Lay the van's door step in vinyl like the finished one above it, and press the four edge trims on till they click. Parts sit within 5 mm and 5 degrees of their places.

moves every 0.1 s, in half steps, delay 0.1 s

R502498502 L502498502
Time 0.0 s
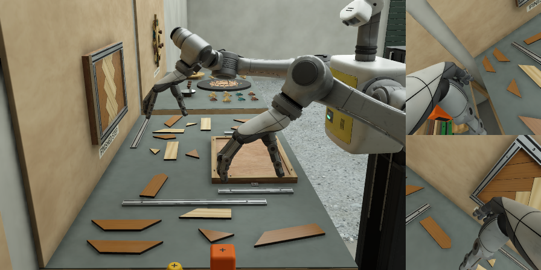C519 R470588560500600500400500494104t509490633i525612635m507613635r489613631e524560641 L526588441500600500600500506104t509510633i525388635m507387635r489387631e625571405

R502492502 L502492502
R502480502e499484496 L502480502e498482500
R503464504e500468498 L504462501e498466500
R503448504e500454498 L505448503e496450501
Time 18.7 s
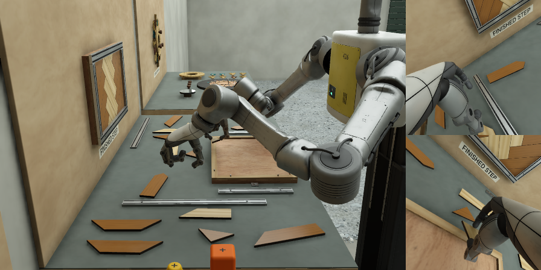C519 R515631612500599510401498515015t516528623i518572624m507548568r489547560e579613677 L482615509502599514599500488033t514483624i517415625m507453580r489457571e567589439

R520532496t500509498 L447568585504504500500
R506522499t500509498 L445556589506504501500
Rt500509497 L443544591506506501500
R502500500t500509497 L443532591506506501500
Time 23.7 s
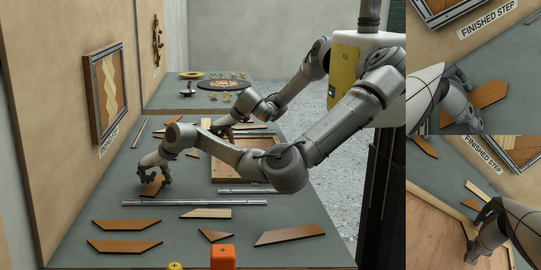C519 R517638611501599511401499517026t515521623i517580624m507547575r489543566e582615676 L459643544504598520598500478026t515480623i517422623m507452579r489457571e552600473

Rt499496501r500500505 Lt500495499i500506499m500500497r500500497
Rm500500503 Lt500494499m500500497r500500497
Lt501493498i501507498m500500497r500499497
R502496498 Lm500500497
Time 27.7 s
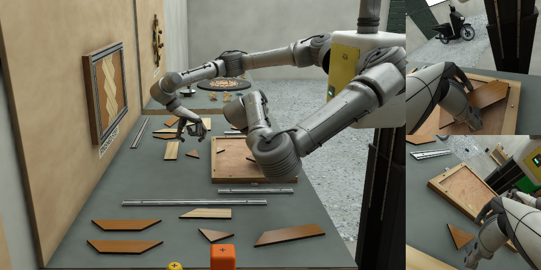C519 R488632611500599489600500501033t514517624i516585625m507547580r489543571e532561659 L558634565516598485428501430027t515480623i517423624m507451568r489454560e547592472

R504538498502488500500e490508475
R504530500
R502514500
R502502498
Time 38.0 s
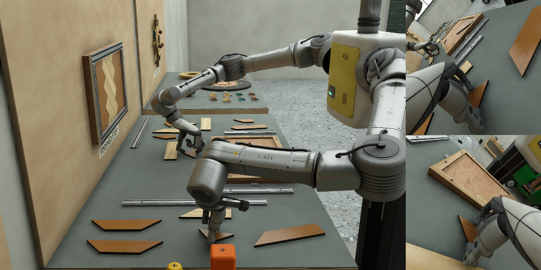C519 R487644612498599490599501484025t515520623i517577623m507547577r489544569e533565659 L506644465489599502478500402026t515480623i517423623m507453578r489457569e585576420

R502498500t501508498i501492498m500500497r500500497 Lt501487497i502512497m500500497r500500497
R502496500t501509498i501491498m500500497r500500497 L502494502t501487497m500500497r500500497
R502490502t501510498i501490497m500500497r500501497 L502490502t501487497m500500497r500500497
R502482502t501511498i501489497m500501497 L502482500t501487497m500500497r500499497
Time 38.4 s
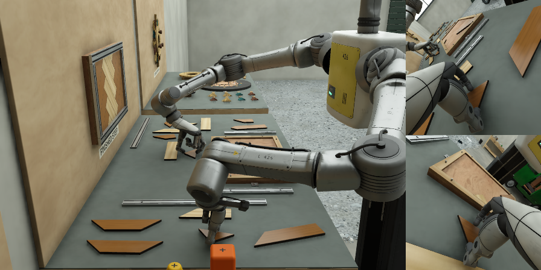C519 R487643612498599490599501484025t515520623i517577624m507547573r489544565e533565659 L506643465489599502478500402026t515480622i518423624m507453574r489457566e585576420

R502472502t501512497i502488496r500501498 L502472500t501488497i501512496m500500497r500499497
R504460500t501513497i502487496m500501498r500501498 L502458500t501488498m500500497r500499497
R504448500t501513497m500501498r500501498 L502446502t501488498m500500497r500499498
R502438502t501513497m500501498r500501498 L502436502t501488498m500499497r500499498
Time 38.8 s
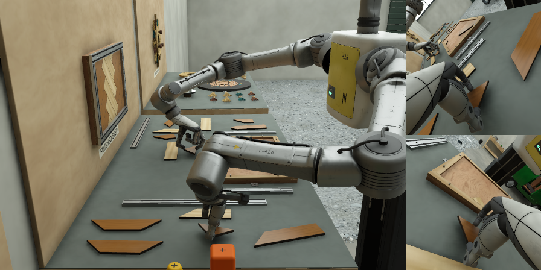C519 R487637612498599490599501484026t515520623i517577624m507548570r489545562e533561661 L506637465489599502478499402026t515480623i517423624m507453570r489455562e585573418

R502440502t501513497 L502440502t501488497r500499499
R502454500t501513497m500500499e494474497 L502454502e490476497
R502472500t501513497 L502470502
R502486502t501513497
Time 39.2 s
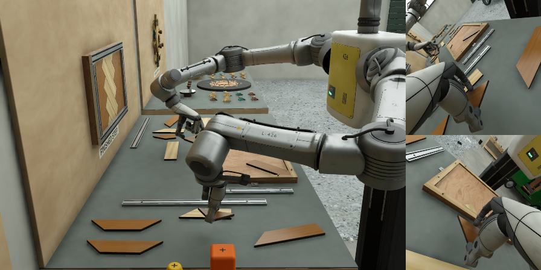C519 R487626612497599490599501484026t515520623i517577624m507549568r489546561e533555663 L506626465489599502478499402026t515479622i517423624m507452568r489454561e585567417

Rt501513497
Rt501513497
Rt501513497
Rt501513497 B496501499
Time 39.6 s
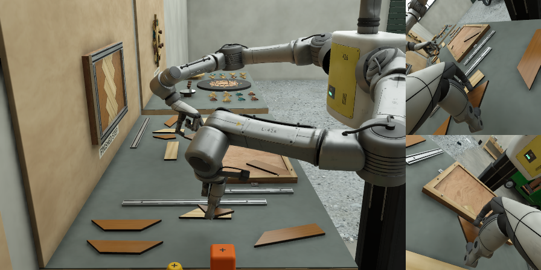C519 R487626613498599490599501484026t515520623i517577624m507549568r489546561e533555663 L506626465489599502478500402026t515479622i517423624m507452568r489454561e585567417

Rt501513497 B485503496
Rt501513497 L506496501500500500500 B470507492
Rt501513497 B456510488
Rt501513497 B447513486
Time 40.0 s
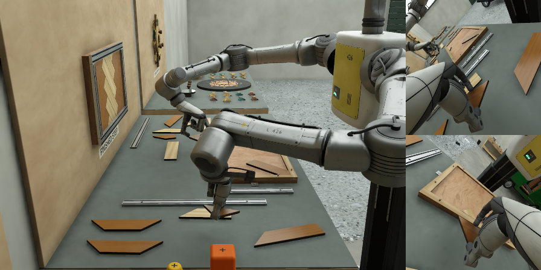C519 R498626614498599490598500482026t515520623i517577624m507549568r489546561e546555664 L514626466490599502476500403026t515479622i517423624m507452568r489454561e594567416

Rt501513497 B443514485
Rt501513497 B445513485
Rt501513497 L494504502 B451511487
Rt501513497 B463508490
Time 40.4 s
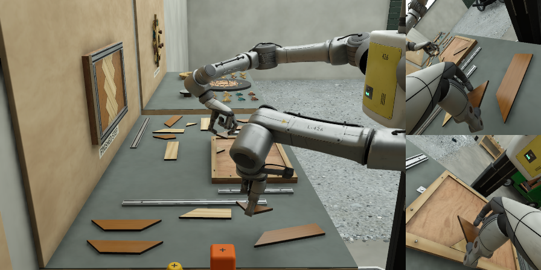C519 R525625616497599490598501478026t515520623i517577624m507549568r489546561e573555663 L534625467490599503472500404026t515479622i517423624m507452568r489454561e610567414

Rt501513497 B478505494
Rt501513497i502487495
R496502502t501513497
Rt501513497
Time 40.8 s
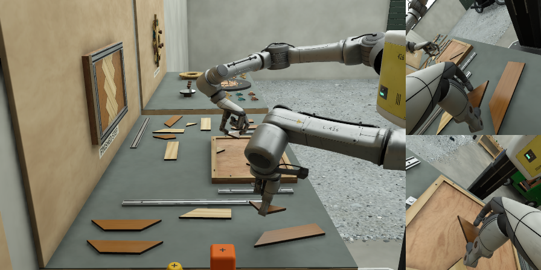C519 R530626616497599490597501477026t515520623i517577624m507549568r489546561e579556662 L538626467490599503471500404026t515479622i517423624m507452568r489454561e614567414

Rt501513497
Rt501513497
Rt501513497
Rt501513497
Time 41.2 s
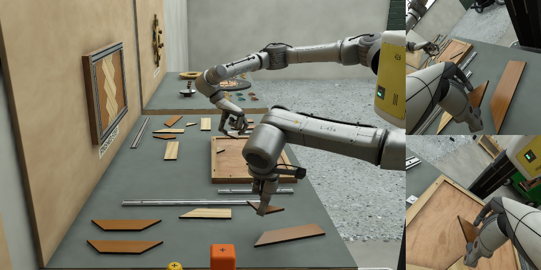C519 R530625616497599490597501477026t515520623i517577624m507549568r489546561e580555663 L539625467490599503471500404026t515479622i517423624m507452568r489454561e614567414

Rt501513497
Rt501513497
Rt501513497
Rt501513497
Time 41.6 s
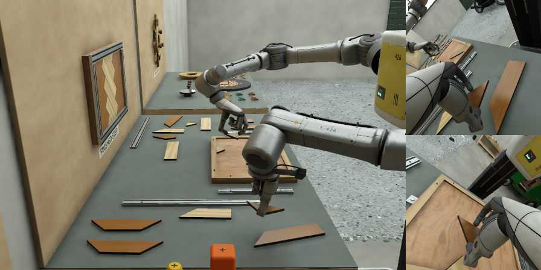C519 R530626616497599490597501477026t515520623i517577624m507549568r489546561e580555663 L538626467490599503471500404026t515479622i517423624m507452568r489454561e614567414

R506498502500504500500t501513497
R508498504500508500500t501513497
R512498506500516500500t501513497
R518498510500522500500t501513497
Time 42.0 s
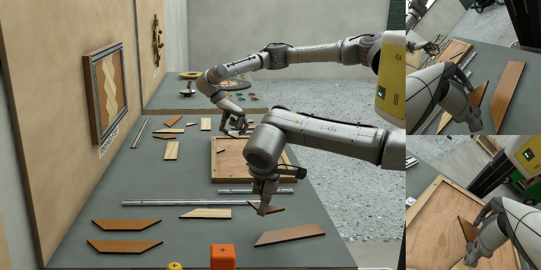C519 R531625617497600491596501471026t515520623i517577624m507549568r489546561e581555665 L538626467490599503471500404026t515479622i517423624m507452568r489454561e614567414

R524500513500530500500t501513497
R528500515498538500500t501513497
R532502517498546500500t501513497
R537504521500552500500t501513497e551494557
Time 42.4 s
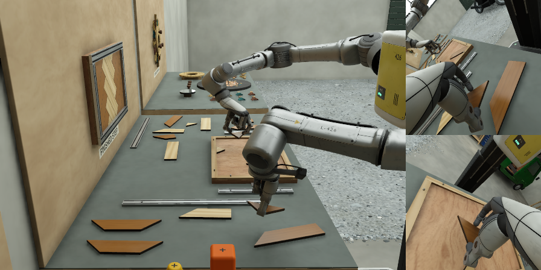C519 R536626619494600492585501448026t515520623i517577624m507549568r489546561e588555675 L538626467490599503471500404026t515479622i517423624m507452568r489454561e614567414

R541504523500558500500t501513497e558486562
R543504523498562500500t501513497e564484562
R543506523498566498500t501513497
R543506523498566498500t501513497
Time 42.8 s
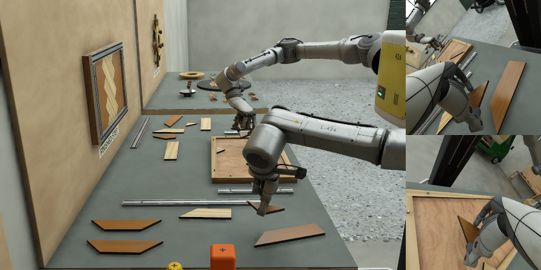C519 R544627624492600496555501416026t515520623i517577624m507549568r489546561e602551688 L538626468490599503471500404026t515479622i517423624m507452568r489454561e614567414

R543504525498564500500t501513497
R545500525498564500500t501513497
R545500523500564500500t501513497
R543500523500566500500t501513497e571460534
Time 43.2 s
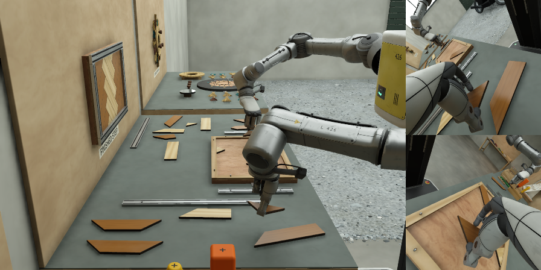C519 R552628629492600500512501401026t515520623i517577624m507549568r489546561e618546699 L538626468490599503471500404026t515479622i517423624m507452568r489454561e614567414

R541500523498566500500t501513497
R543498523498566500500t501513497
R543500523500564500500t501513497
R543502523500564500500t501513497
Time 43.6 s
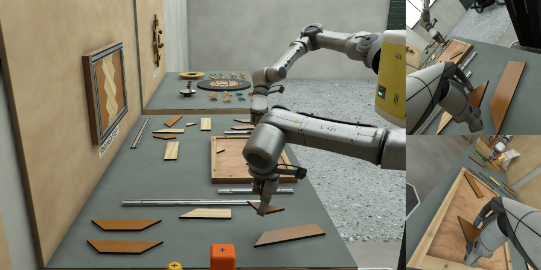C519 R561628635493600504465501406026t515520623i517577624m507549568r489546561e633538705 L538626468490599503471500404026t515479622i517423624m507452568r489454561e614567414

R543506521498562500500t501513497
R542508519498560502500t501513497
R536514517498552502500t501513497
R530520515498544502500t501513497
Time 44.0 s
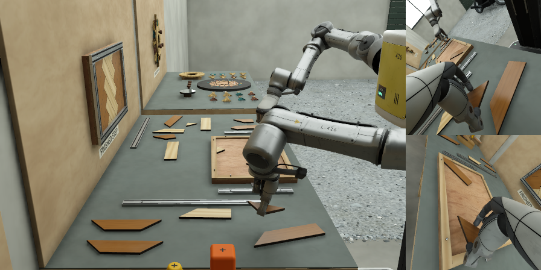C519 R569630639495600505430500428026t515520623i517577624m507549568r489546561e646540708 L538625468490599503471500404026t515479622i517423624m507452568r489454561e614567414

R518524510500528502500t501513497
R508526504500514500500t501513497
R502518502500504500500t501513497
Rt501513497
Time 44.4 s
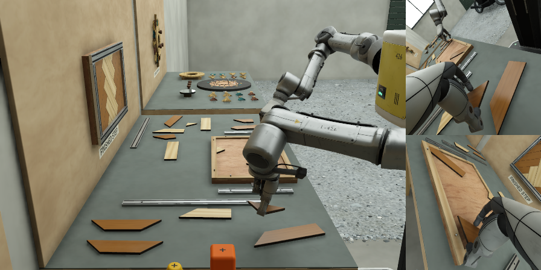C519 R571635640496600505421500438026t515520623i517577624m507549568r489546561e649545709 L538626468490599503471500404026t515479622i517423624m507452568r489454561e614567414

Rt501513497
Rt501513498
Rt501513498
R500506500t501513497
R498514498t501513497
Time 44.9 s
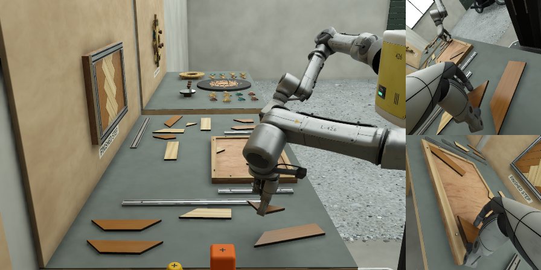C519 R571635640495600505421500438026t515520623i517577624m507549568r489546561e649545709 L538626468490599503471500404026t515479622i517423624m507452568r489454561e614567414

R498514498t501513497
R500508500t501513497
R502506500t501513497
R504506500t501513497
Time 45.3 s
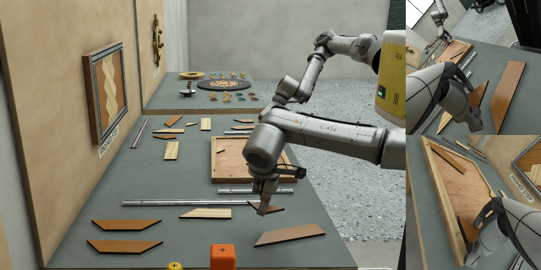C519 R570638640495600505421500438026t515520623i517577624m507549568r489546561e648548709 L538626468490599503471500404026t515479622i517423624m507452568r489454561e614567414

Rt501513497
R504500502t501513497
Rt501513497
R504498502t501513497
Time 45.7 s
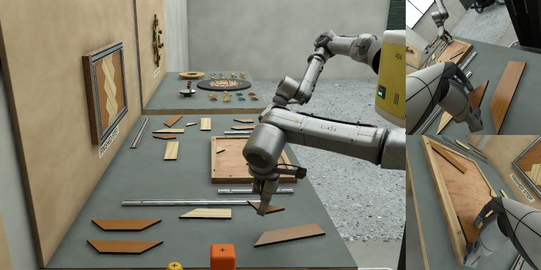C519 R571638640495600505421500438026t515520623i517577624m507549568r489546561e648548709 L538626468490599503471500404026t515479622i517423624m507452568r489454561e614567414

Rt501513497
Rt501513497
Rt501510498i502489497
Rt500504499i500496499
Rt500499500i500501500
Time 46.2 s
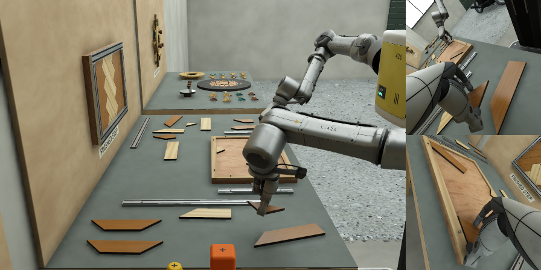C519 R571638640495600505421500438026t515520623i517577624m507549568r489546561e648548709 L538626468490599503471500404026t515479622i517423624m507452568r489454561e614567414

hold
Rt500498500i500502500
Rt499497501i499505500m500499503r500499503
Rt499495503i499507502m500500506r500498506
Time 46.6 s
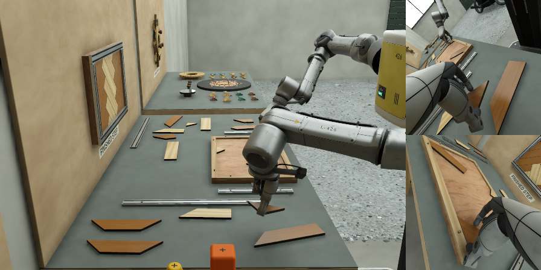C519 R571638640495600505421500438028t514519623i517578624m507549568r489546561e648548709 L538626468490599503471500404026t515479622i517423624m507452568r489454561e614567414

Rt499497502m500500506r500497507
Rt500499500m500500507r500499506
Rt500500499m500499505r500500505
Rm500499505r500500503
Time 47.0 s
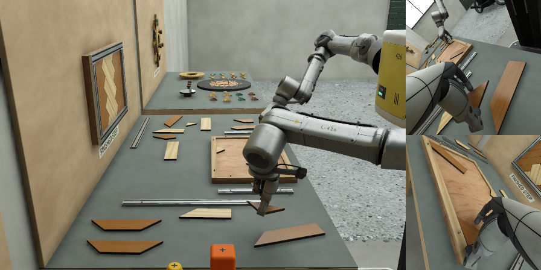C519 R571638640495600505421500438033t514516624i516585626m507548576r489544569e648548709 L538626468490599503471500404026t515479622i517423624m507452568r489454561e614567414

R502494500
R502486500r500500501
R502476500
R502468498
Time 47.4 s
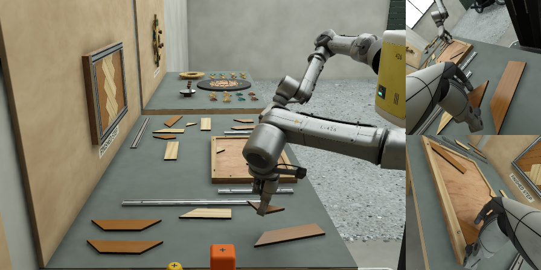C519 R571637641495600505421500438033t514517624i516585626m507547580r489544571e649546709 L538626468490599503471500404026t515479622i517423624m507452568r489454561e614567414

R502458498
R502454500
R502458500
R504470500
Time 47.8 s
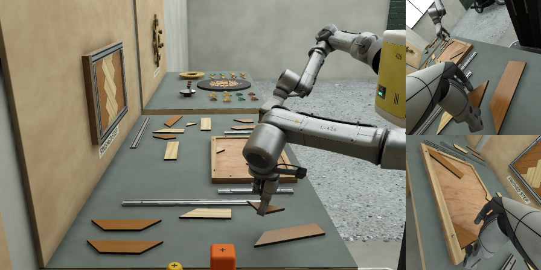C519 R571628640495600505421500438033t514516624i516585626m507547580r489544571e650539709 L538626468490599503471500404026t515479622i517423624m507452568r489454561e614567414

R502484500
R502494500
hold
hold
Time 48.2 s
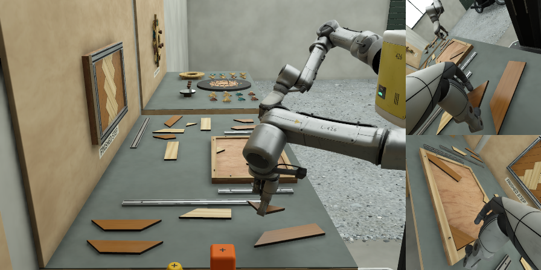C519 R571626640495600505421500438033t514516624i516585626m507547580r489544571e650537708 L538626468490599503471500404026t515479622i517423624m507452568r489454561e614567414

B502499500
B508494500
B517487500
B528480499
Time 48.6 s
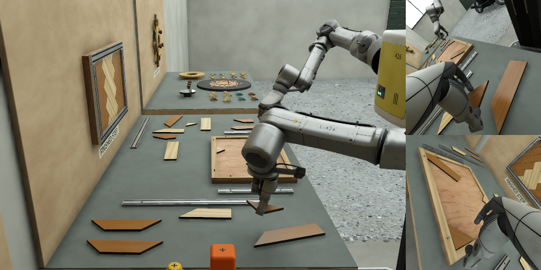C519 R568625642495600506421500438033t514516624i516585626m507547580r489544571e647537711 L536625469489599503471500404026t515479622i517423624m507452568r489454561e610567416

B537474499
B545469499
B551464499
B554462499
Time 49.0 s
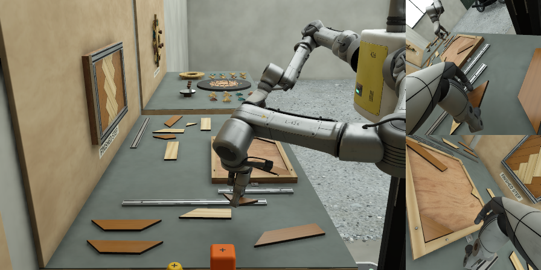C519 R550626656495600505421500439033t514516624i516585626m507547580r489544571e630537724 L517626483490599503471500404026t515479622i517423624m507452568r489454561e592567429

B555461499
B555461499
B553462499
B549465499
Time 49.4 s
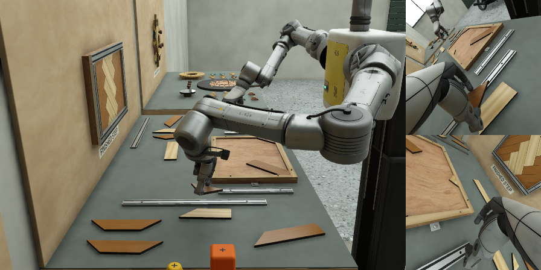C519 R528626673495600505421500439033t514516624i516585626m507547580r489544571e608537740 L494626500490599503471499404026t515479622i517423624m507452568r489454561e570567446

B543470499
B536475499
B526481500
B517488500
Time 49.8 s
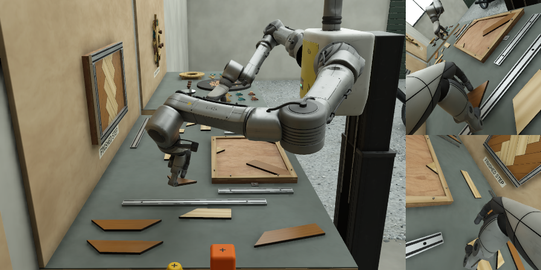C519 R513626684496600505421500439033t514516624i516585626m507547580r489544571e593537751 L479626512490599502470499404026t515479622i517423624m507452568r489454561e555567457

Lt501488498r500499500
Lt501488498
Lt501488497
Lt501488497
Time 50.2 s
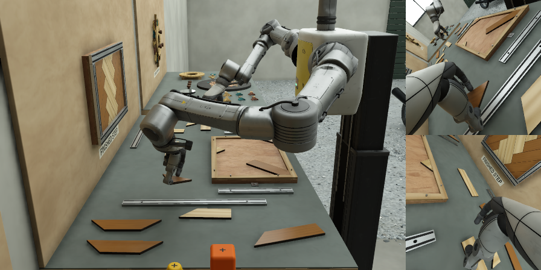C519 R512625685495600505421500439033t514516624i516585626m507547580r489544571e592537753 L478625512490599503471500404026t515480623i517423624m507452568r489453560e553567458

hold
hold
hold
hold
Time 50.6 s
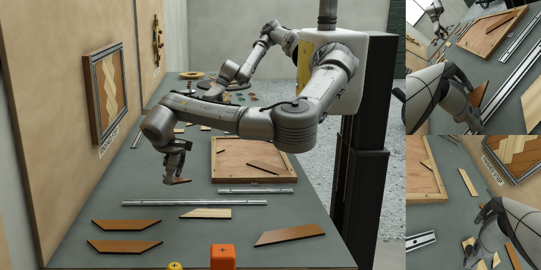C519 R511626685496600505421500439033t514516624i516585626m507547580r489544571e591537753 L477626513490599503471500404026t515479623i517423624m507452568r489453560e553567458

hold
hold
hold
R496500498500496500500 L506498506500502500500
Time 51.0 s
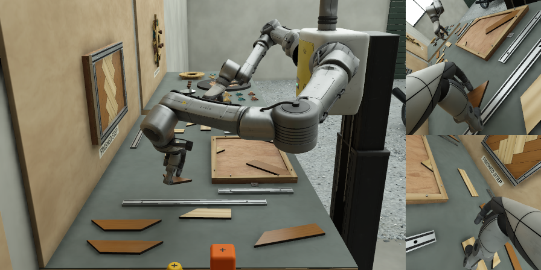C519 R511626685495600505421500439033t514516624i516585626m507547580r489544571e591537753 L478626513490599503471500404026t515479623i517423624m507452568r489453560e553567458

R488498496498492500500 L514498512500504500500
R478498492496486498500 L524500522500506500500
R470500489496480496500 L533500531500508500500
R456502485496472494500 L543504541500512498500
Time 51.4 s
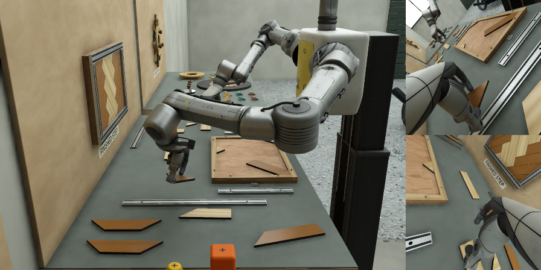C519 R507626684497600503427500432033t514516624i516585626m507547580r489544571e587538752 L482626517490599503467499406026t515479623i517423624m507452568r489453560e554567458

R446504481496464494500 L551506549500514498500
R432508477494456492500 L561510561500518498500
R422510473494450490500 L573510571502520498500
R415504466494446488500 L581508579502524498500
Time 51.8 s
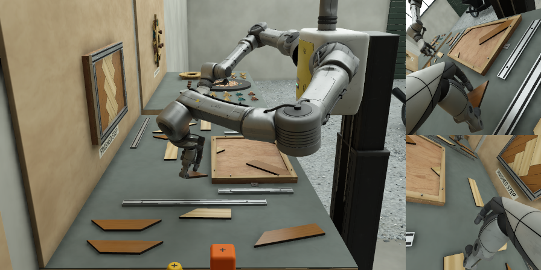C519 R493628679502600499450500413033t514516624i516585626m507547580r489544571e568541747 L494628530491600504455500411026t515479623i517423624m507452568r489453560e555570458

R411500462494442486500 L585502584500524498500
R407496460494438486500 L584502586500524498500
R407498460496438486500 L583506581502524496500
R409506462500440486500 L569514567502520496500e480528524
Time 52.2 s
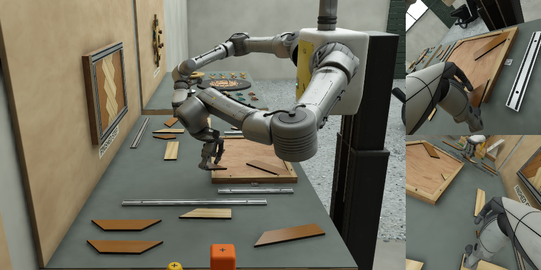C519 R474628671513599498491499400033t514516624i516585626m507547580r489544571e542553732 L510629547493600505441500420026t515479623i517423624m507452568r489453560e552575461

R417514465502446488500 L553522549502514498500e482524524
R438528473502458490500 L530528527500508500500
R462542483504472494500 L514526510
R484544496504486498500 L506516502
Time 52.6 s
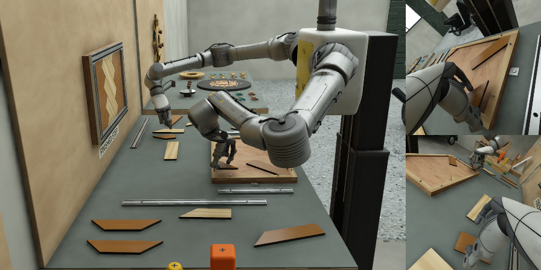C519 R461634665520598503523499403033t514516624i516585626m507547580r489544571e522561708 L517634554494600505435500424026t515479623i517423624m507452568r489453561e550579464

R496534502
R504520506 Lt501488497
Lt501488497
R502500500 Lt501488497
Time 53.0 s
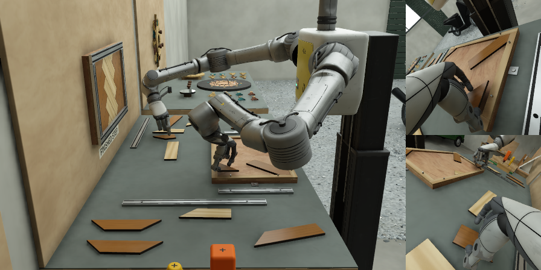C519 R460639665520598505525499403033t514516624i516585626m507547580r489544571e521564705 L517635554494600505435500424026t515479622i517423624m507452568r489453561e551579464

Lt501488498
Lt501488498
Lt501488497
R504504502 L502502500500502498500t501488497
